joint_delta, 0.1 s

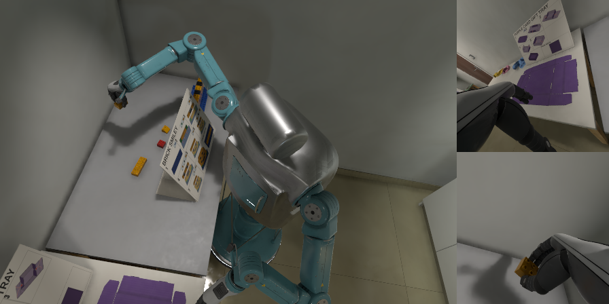R joints 67 108 -59 115 61 -82 87, 357 -614 247, 0 -1 -100, 29 -96 1, 27, tips 15 26 124, 20 68 125, 4 68 125. L joints 39 41 -24 134 34 -104 45, 463 233 184, -1 0 -100, -100 0 1, 96, tips 15 12 123, 21 -106 124, 4 -106 125. Torso joints 255. Base. Camera 594 300 1232, -40 -38 -83, -79 60 11

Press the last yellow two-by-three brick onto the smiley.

R539587486496568590337485t501515496i500489497m500496499 L500500499500499500500500
